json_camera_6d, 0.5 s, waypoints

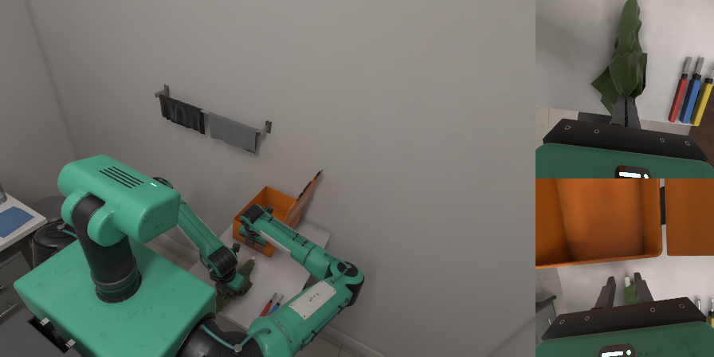R -47 266 1248, 1 64 77, 89 34 -30, 35. L -132 394 1111, 3 68 73, 87 34 -35, 2. Base. Camera 1063, 10 -79 -61
{"right": {"position": [-0.047, 0.266, 1.248], "rotation": [0.451, -0.693, 0.563, 0.892, 0.340, -0.297], "gripper": 0.035}, "left": {"position": [-0.132, 0.394, 1.111], "rotation": [0.488, -0.650, 0.582, 0.872, 0.344, -0.348], "gripper": 0.002}, "base": [0.000, 0.000, 0.000]}

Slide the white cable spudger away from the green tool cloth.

{"right": {"position": [-0.048, 0.266, 1.249], "rotation": [0.454, -0.692, 0.561, 0.891, 0.340, -0.301], "gripper": 0.035}, "left": {"position": [-0.139, 0.382, 1.103], "rotation": [0.485, -0.646, 0.589, 0.874, 0.344, -0.342], "gripper": 0.003}, "base": [0.000, 0.000, 0.000]}
